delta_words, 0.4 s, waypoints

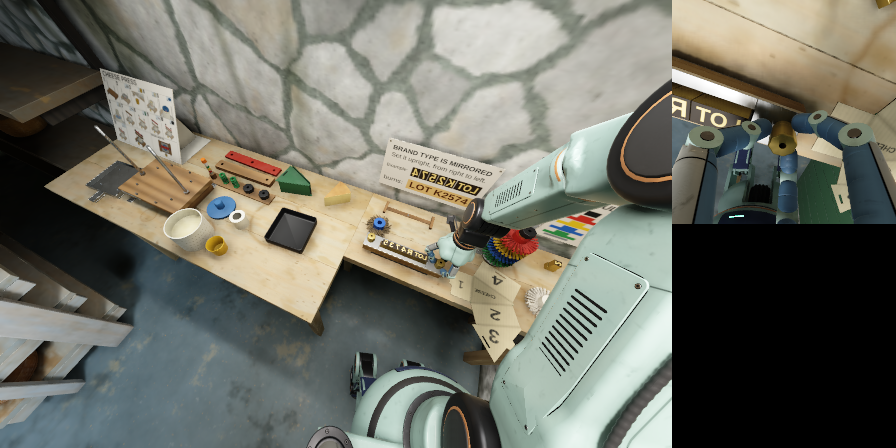R 322 648 268, 0 100 0, 83 0 -56, 28, tips 0 -22 145, 21 5 144, -16 15 145. Base. Camera 717, 0 84 54, 100 0 0

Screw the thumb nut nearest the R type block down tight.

R left 1 up 12 away 1t500500500i500500500m500500500 B500500500
